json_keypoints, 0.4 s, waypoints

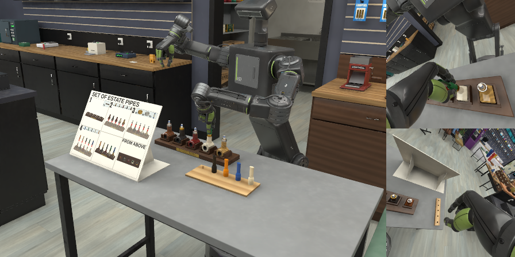R 382 -278 352, 0 0 -100, 100 0 0, 6, tips 15 32 124, 15 62 125, 7 44 74, -10 40 66, -21 39 59. L 380 91 122, -5 -3 -100, 72 69 -6, 11, tips 14 -34 124, 23 -59 125, 6 -60 125, -10 -43 56, -22 -42 51. Base. Camera 1250 1250 642, -53 -78 -34, -83 56 1
{"right": {"points": [382.3, -277.4, 472.5, 368.9, -277.5, 352.5, 394.9, -277.5, 352.4], "thumb": [15.4, 32.0, 124.1], "index": [15.3, 62.3, 125.3], "middle": [6.6, 43.7, 74.2], "ring": [-9.6, 39.8, 66.1], "little": [-21.2, 39.3, 59.3]}, "left": {"points": [385.5, 95.3, 241.8, 390.7, 101.8, 121.1, 368.4, 80.7, 122.9], "thumb": [14.4, -33.6, 123.7], "index": [23.1, -58.6, 125.2], "middle": [5.8, -60.1, 125.1], "ring": [-10.2, -43.1, 55.9], "little": [-22.1, -42.1, 50.9]}, "base": [0.0, 0.0, 0.000]}

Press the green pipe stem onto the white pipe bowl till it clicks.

{"right": {"points": [382.3, -277.4, 472.3, 369.2, -277.5, 352.4, 394.9, -277.5, 352.3], "thumb": [15.4, 31.5, 124.0], "index": [15.3, 62.5, 125.5], "middle": [6.5, 43.8, 74.4], "ring": [-9.7, 39.7, 66.0], "little": [-21.4, 39.7, 58.9]}, "left": {"points": [386.0, 95.0, 238.8, 387.2, 97.8, 118.5, 372.7, 84.1, 119.6], "thumb": [15.8, -48.8, 118.7], "index": [22.1, -50.6, 122.8], "middle": [5.7, -52.2, 121.7], "ring": [-10.5, -42.6, 56.0], "little": [-21.5, -41.7, 50.9]}, "base": [0.0, -0.3, 0.000]}
